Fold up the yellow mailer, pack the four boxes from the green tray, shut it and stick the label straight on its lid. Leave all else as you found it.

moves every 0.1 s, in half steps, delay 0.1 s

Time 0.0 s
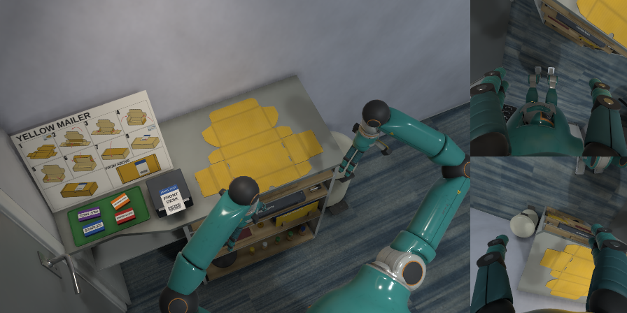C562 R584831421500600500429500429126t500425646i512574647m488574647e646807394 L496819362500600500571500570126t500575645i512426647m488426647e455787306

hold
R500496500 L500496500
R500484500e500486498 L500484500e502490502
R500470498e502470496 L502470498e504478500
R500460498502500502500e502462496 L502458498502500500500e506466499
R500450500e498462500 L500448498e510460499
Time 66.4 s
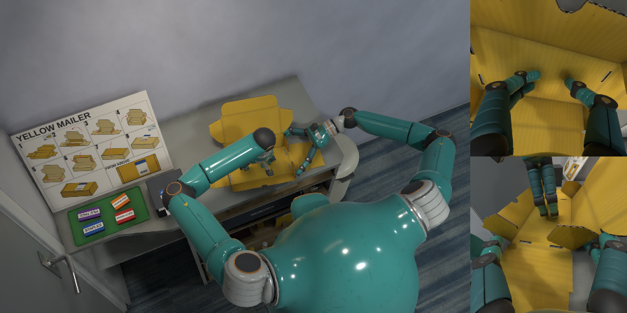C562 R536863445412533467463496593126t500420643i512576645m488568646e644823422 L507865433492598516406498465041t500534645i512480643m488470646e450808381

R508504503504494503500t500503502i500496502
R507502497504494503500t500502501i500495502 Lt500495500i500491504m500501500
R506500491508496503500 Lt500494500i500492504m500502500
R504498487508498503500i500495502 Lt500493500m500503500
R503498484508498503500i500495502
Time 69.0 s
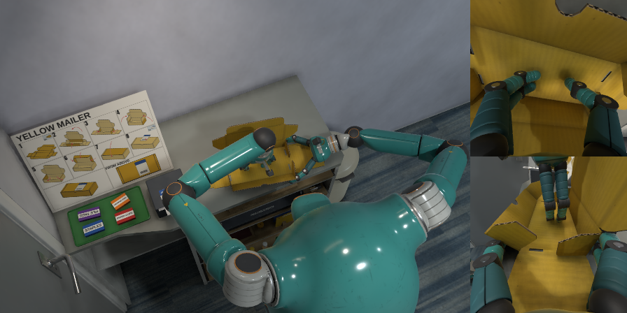C562 R533863439406530486481487597126t500424645i512578644m488572646e652825415 L507865433492598516406498465040t500534645i512480642m488472646e450808381

R489498504493502495500t500538506i500467508m500474506 Lt500495500
R487500504493502495500t500532504m500475504e491484519 Lm500499500
R487502502492500497500t500525502i500475504m500475503e491488517
R487504502492500497500t500523501i500477503m500475502e489492514
R486502501491502494500t500524499m500476501e490492512
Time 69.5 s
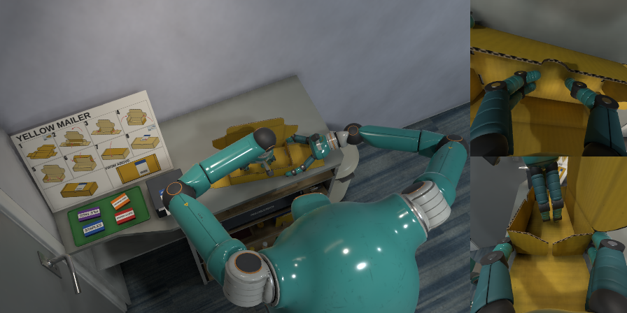C562 R533862440406532486482492598104t500441650i512563649m488562650e651822418 L507865433491598516406498465040t500534645i512481642m488472646e450808381

R485502503489502494500t500525500m500476501e490492512
R485502503489502496500e490492512 Lt500493500i500492504m500501500
R487502504489502496500
Rt500527501i500483502m500478502
R487502504490502498500
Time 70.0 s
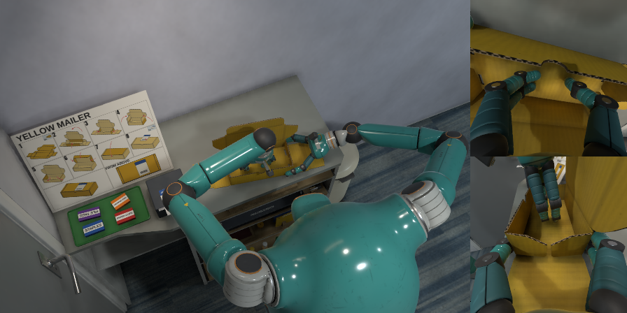C562 R533862441407534486483495598104t500440648i512561649m488560649e651820419 L507865433491598516406498465040t500534645i512480642m488473646e450808381

Lt500494500
Lm500499500
Lt500495500i500491504
hold
L499518496
L497490491
L494454489t500495500
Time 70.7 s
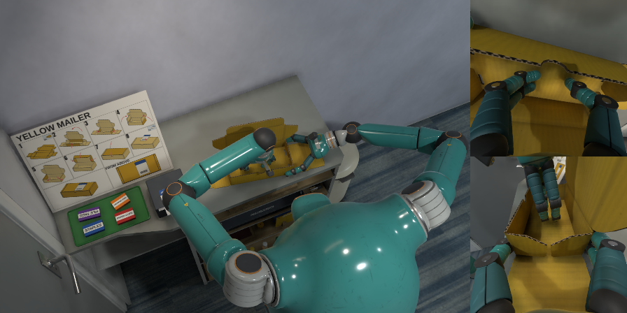C562 R532862441407534486483496599104t500440648i512561649m488560649e650820420 L506864433492598516406498465039t500532645i512480643m488472646e449808381

L490418490t500501501i500492503m500497501
L486404498i500496501e483442503
L479410513
L473428528
L473452536
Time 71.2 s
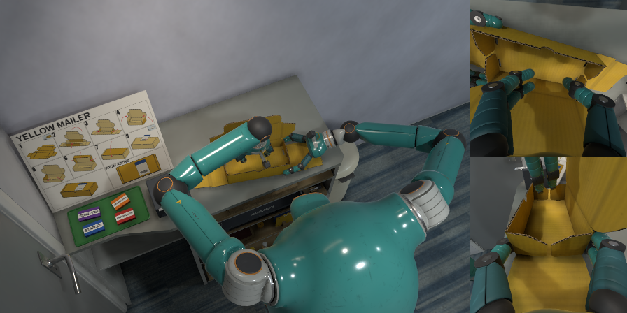C562 R531861441407534486484498599104t500440648i512561649m488560649e650820420 L502843433493598517407499464044t500531646i512470647m488469647e445795382

L479480539
L487502538
L491516539
L493520537
L490514512
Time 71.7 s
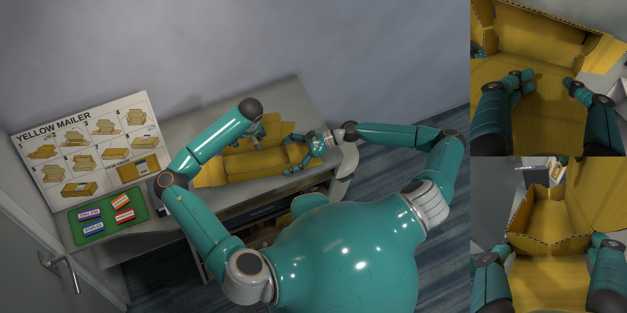C562 R531861441407534486484499599104t500440648i512561649m488561649e650820421 L498839443493599516407499465044t500531646i512469647m488470647e448793384

R502506498 L481504470m500499500
R512506502500498500500 L476498439501500494500
R529502509500494502500m500476502 L480496427505500481500
R544500514499492504500 L487500437507502471500
R548500517499492506500 L494504454508504467500
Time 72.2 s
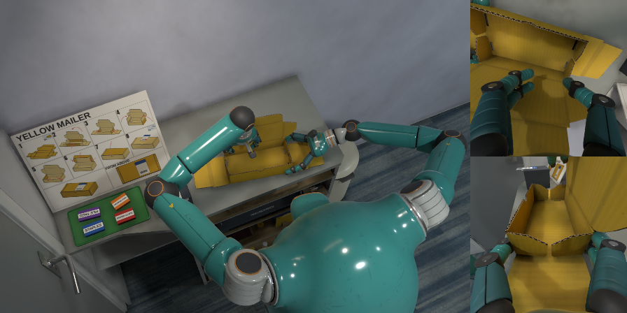C562 R535861442407533483481499598104t500440648i512562649m488561649e652821418 L494839432502598519407509465045t500531646i512469647m488469646e435797372

R546498516499490506500 L500506467509504463500
R544496518501490506500e509514481 L499508473509504463500
R544496516501492506500e507516481 L499508473509504463500
R544498514499492506500e507514483 L499508473509504463500
R546498516499492506500e502516486 L497512473509504463500
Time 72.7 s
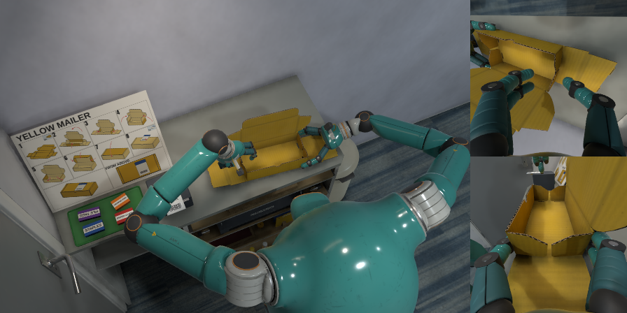C562 R547860446407528475473497596104t500440648i512562649m488561649e655824413 L495840424535590527414542471045t500531646i512469647m488469646e424806352

R544500516499492506500e502516490 L495516473511504463500
R544498516501490506500 L486520473511504463500t500491500i500509500m500508500
R544498516501490506500 L481528472511504463500t500488500i500513500m500512500
R544494516501492506500i500484502e495510495 L468536474513504464500t500487500i500513500m500512500
R542498514499492506500e493514495 L454552474513504464500t500494500m500512500
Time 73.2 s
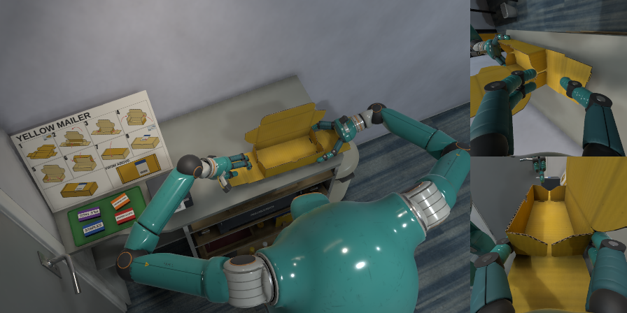C562 R559858451408523468466495594104t500440648i512562649m488561649e655826412 L492844417564570533433571480028t500522646i512478647m488477647e421817329

R531500510499494504500e494508499 L453560479512502470500t500494500i500506500m500505500
L470564487508500479500i500505500m500505500
R502500502 L491556496506500489500t500494498i500505498m500503499
L506552501t500499500i500502500m500502500
L509538504
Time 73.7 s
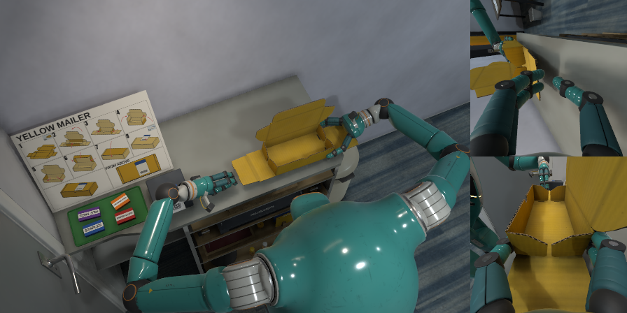C562 R565858452409521465463494593104t500440648i512562649m488561649e655827411 L485859413577552537449585487010t500514645i512487646m488486646e425829318

L506520503
L500506500
hold
hold
hold
hold
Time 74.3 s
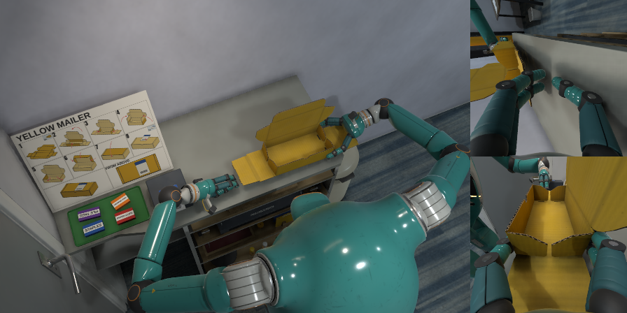C562 R565858452409521465463494593104t500440648i512562649m488561649e655827411 L486862413577552537448585487010t500514646i512487647m488486647e426830319

R500500498
hold
Rm500475502
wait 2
Rt500525501i500486502m500476502 L506502501t500502500
L511502504
Rt500523501i500487501m500477502 L513500504
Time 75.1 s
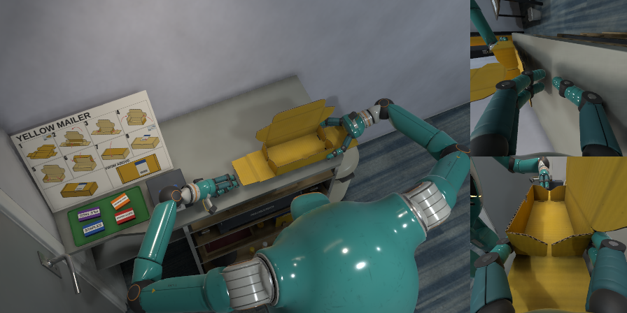C562 R565858452409521465463494593104t500440648i512562649m488561649e655827411 L487862414576553537448585487011t500515645i512487647m488486647e426830319

L515500505
R502504500501500496500t500522502i500488502m500478502 L515500505e500498510
R500508500504500491500 L513500506t500504500i500495500m500496500
R498512500504500489500 L515496507t500505500i500493500
R496512499504500489500 L517494507t500505500i500491500
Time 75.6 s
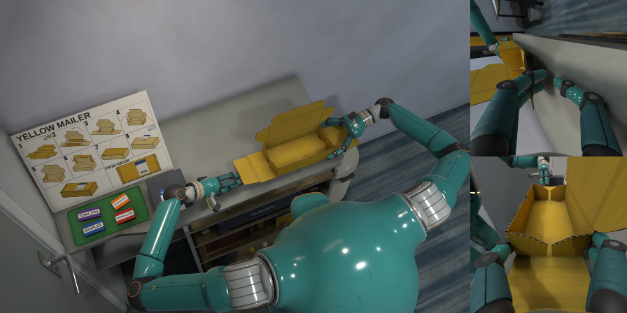C562 R565860452410527465462495593104t500440648i512562649m488561649e656826412 L490862415577552537448585487015t500518646i512487646m488484647e426830321

R496512497506500489500 L521486508t500507500i500488500m500495500
R496510497506500491500 L527474509t500503500i500489500
R498506498503500494500 L530470512500500502500i500490501
L530474513497500504500t500501500i500492501m500497500
Rt500523501i500486501m500475501 L530478513i500494501
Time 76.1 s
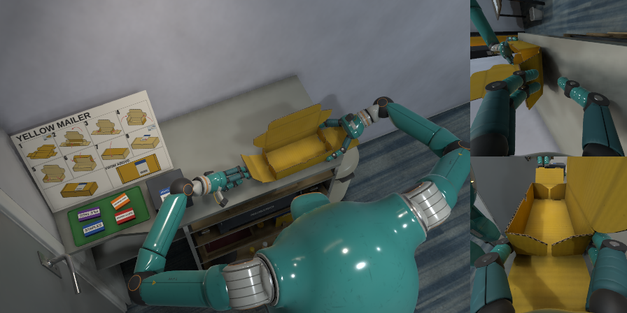C562 R565862452412534466462494592104t500440648i512562649m488561649e656824412 L497856418576553537448584486029t500523646i512475646m488479647e426828326

Rt500525499i500484500m500473500 L528484511m500498500
L519490507500500502500i500498500
Li500500501
Li500501500
L500502500i500502500
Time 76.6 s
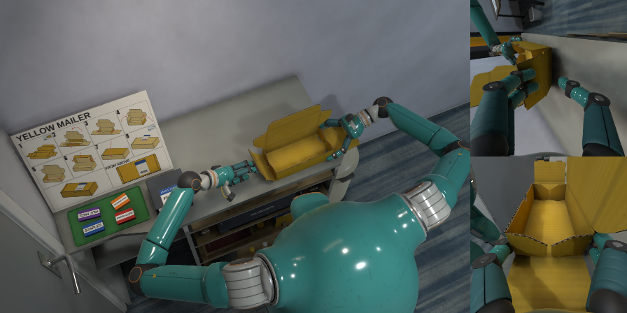C562 R565862452412534466462494592104t500440647i512561647m488560648e656824412 L500854419576554536447583486032t500524646i512473647m488477647e426828330

Li500503500
Li500503500
L507502505501502496500i500503500m500499500
L518502515504504489500
L527500521506504487500t500503500i500498500m500497500
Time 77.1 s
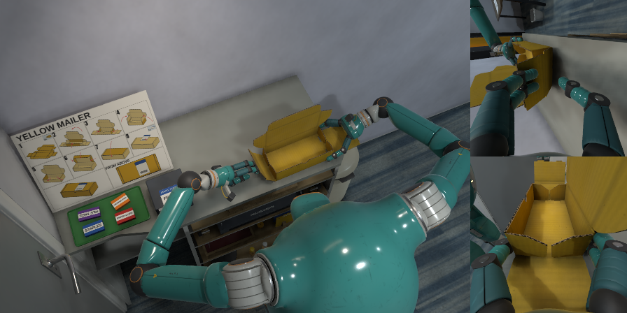C562 R565862452412534466462494592104t500440647i512561647m488560648e656824412 L502854421578551536450586488030t500524646i512476647m488477647e428830331

L531498520506502489500
L534496516504502491500m500497500
L534498514501500492500m500497500
L534498514500500498500
L530500512499500506500
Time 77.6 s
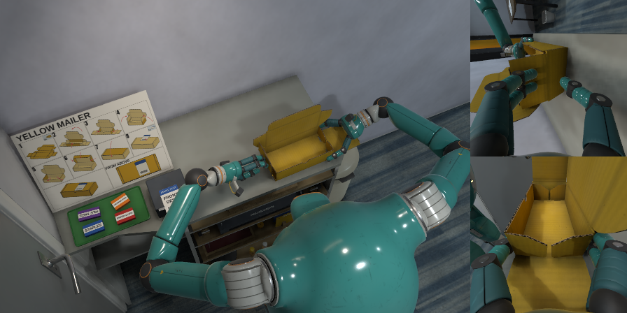C562 R565862452412534466462494592104t500440647i512561647m488560648e656824412 L511853425582544536457590491036t500527646i512474647m488474646e433835336

Rt500513501i500493501m500487502 L528500511496498511500t500499500i500501500m500501500
Rt500501500i500500501m500500501 L528500511493498515500
Rt500499500i500501500m500501500 L527502511492498521500
L523506508489498527500i500499501
L515512505489498527500t500499500i500499501
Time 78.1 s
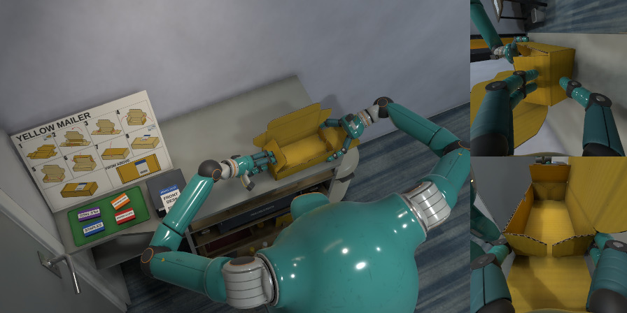C562 R565862452412534466462494592110t500437646i512565647m488564647e656824412 L517853428574558534443581485033t500526646i512477646m488475646e433830346

L508518503492498523500t500492498i500503500m500505499
Rt500503501 L502518502493498515500t500484495i500510498m500512497
Rt500504501i500497501m500497501 L500510500497498508500t500489496i500509498m500508498
Rt500505501i500496501 L498506500t500499500i500505499m500501500
Rt500506501i500495501m500496501 Lt500509504i500501501m500497502
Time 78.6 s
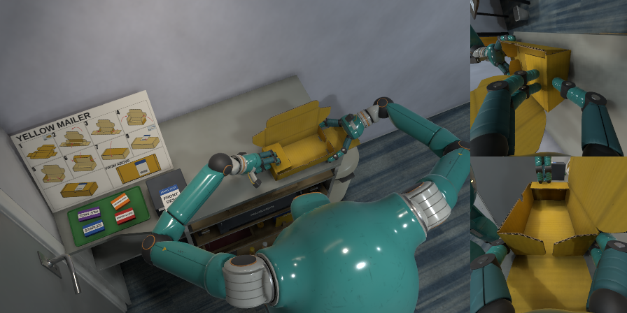C562 R565862452412534466462494592112t500436646i512566646m488564647e656824412 L518856428567567532435574481018t500515642i512478646m488481645e434827351

Rt500503501i500496501m500499500 Lt500511504
Rt500507502i500493502m500496501 L496506499501500496500t500499500i500504499m500502500
Rt500512501i500490502m500492501 L494508499507502485500t500494498
Ri500489502 L492510501510502475500
Rt500512501m500492501 L490512500511500473500
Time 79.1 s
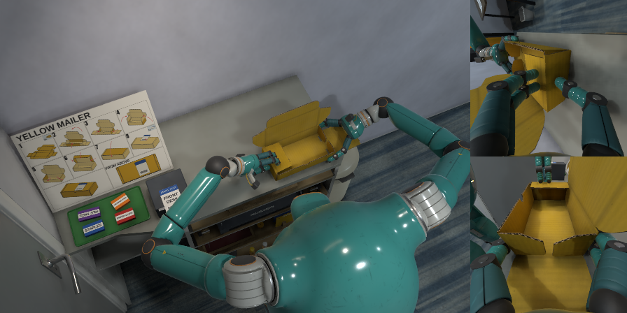C562 R565862452412534466462494592108t500438646i512564647m488563647e656824412 L518857428575556535445582486021t500517644i512477646m488479646e434831346

Rt500510502i500492502 L492514501510500477500t500499500e504528464
Rt500507501i500494501m500495501 L494518501507500485500
Rt500505501i500496501m500497501 L496520501i500506499m500504499
Rt500503501i500497501m500498501 L498524502t500501501
Rt500502501i500498501m500499501 L500514502497498506500i500504499m500503499
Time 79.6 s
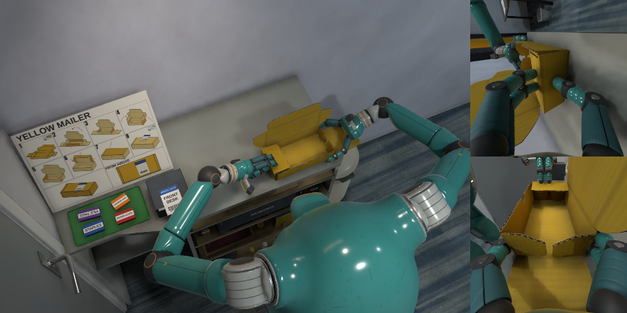C562 R565862452412534466462494592109t500438646i512564647m488564647e656824412 L517858428580547537453588490023t500515643i512474647m488477647e435835341

Rt500501500m500499500 L502500502494498513500t500501500i500501500m500501500
Rt500503500i500496501m500497500 L505492505490498521500t500501500i500500499m500501500
Rt500506501i500493502m500495501 L509488506487498528500t500503500i500498500m500498500
Rt500508501m500495501 L509488506486496534500t500504500i500497500m500497500
L509492504485496536500
